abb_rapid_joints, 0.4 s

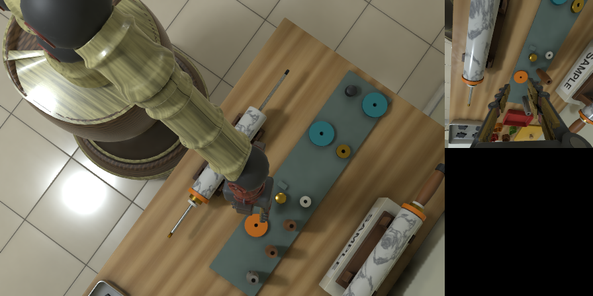R joints 5 -8 44 104 -20 28 80, 528 -84 141, 22 -18 -96, 91 39 14, 42. Torso joints 239. Base. Camera 467 -99 1352, -6 7 -100, 83 56 -1
MoveAbsJ [4.8,-7.7,43.9,103.5,-19.6,27.8,79.8], vmax, fine, tool0;
g_MoveTo 42.4;
Set_torso [238.8];
Set_base [0.0,0.0,0.0];

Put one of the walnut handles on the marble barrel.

MoveAbsJ [-8.4,-11.6,55.9,96.1,-54.0,34.5,114.2], vmax, fine, tool0;
